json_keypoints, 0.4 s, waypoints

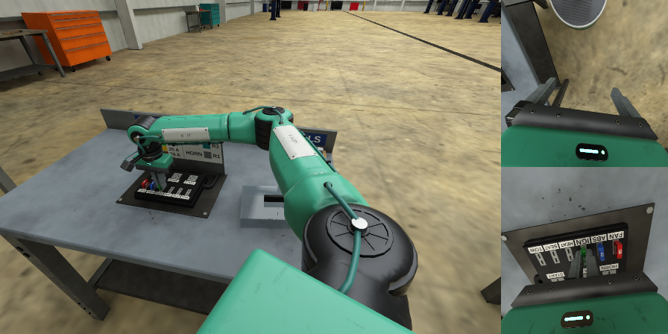R 664 -401 61, 1 0 -100, 94 34 1, 7. L 477 148 373, 0 0 -100, 0 100 0, 110. Base. Head -58 37. Camera 99 -73 575, 42 -68 -61, -85 -53 0
{"right": {"points": [661.9, -400.9, 181.3, 650.7, -405.6, 61.1, 676.6, -396.3, 61.5]}, "left": {"points": [477.3, 148.5, 493.0, 477.2, 213.4, 373.0, 477.4, 83.4, 373.0]}, "base": [0.0, 0.0, 0.000], "head": [-1.016, 0.649]}

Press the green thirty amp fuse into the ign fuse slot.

{"right": {"points": [661.9, -400.8, 162.2, 652.8, -404.6, 42.1, 672.1, -397.6, 42.2]}, "left": {"points": [478.9, 148.2, 492.4, 478.6, 213.3, 372.5, 478.8, 83.3, 372.4]}}
